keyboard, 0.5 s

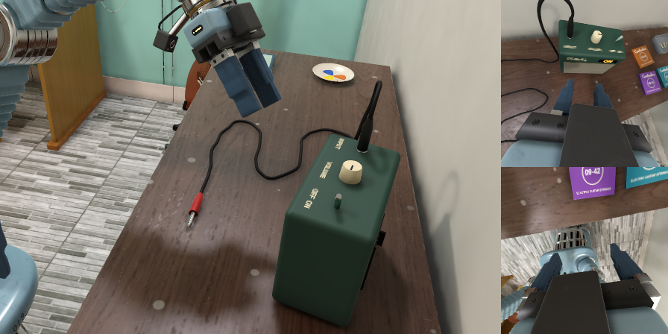R -210 336 239, 0 100 0, -16 0 -99, 94. L 35 299 557, 51 72 -46, -56 -12 -82, 40. Camera 494, 5 59 81, 100 -8 0

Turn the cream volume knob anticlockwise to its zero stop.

L> d62 r5 s40 k12 e12 l21
